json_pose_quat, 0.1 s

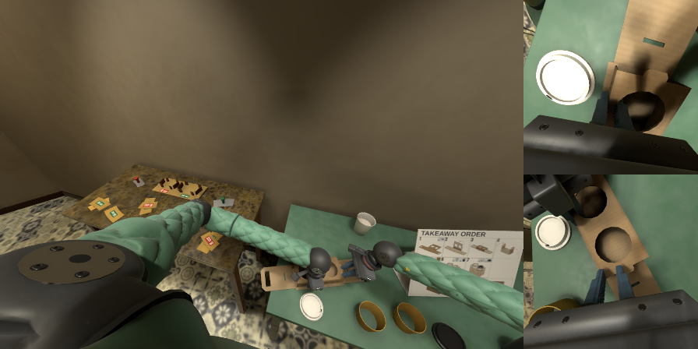R 593 -125 74, -13 42 -90, 95 30 1, 20. L 498 -3 24, 0 0 -100, 84 55 0, 12. Base. Camera 139 39 875, 69 36 -63, 47 -89 0
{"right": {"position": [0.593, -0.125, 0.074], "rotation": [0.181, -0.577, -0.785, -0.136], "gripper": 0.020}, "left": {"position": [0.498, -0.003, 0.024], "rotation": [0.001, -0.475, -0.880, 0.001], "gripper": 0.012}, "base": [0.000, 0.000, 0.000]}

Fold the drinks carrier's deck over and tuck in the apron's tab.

{"right": {"position": [0.625, -0.164, 0.074], "rotation": [0.139, -0.577, -0.799, -0.099], "gripper": 0.060}, "left": {"position": [0.519, -0.008, 0.023], "rotation": [0.002, -0.516, -0.856, 0.000], "gripper": 0.006}}
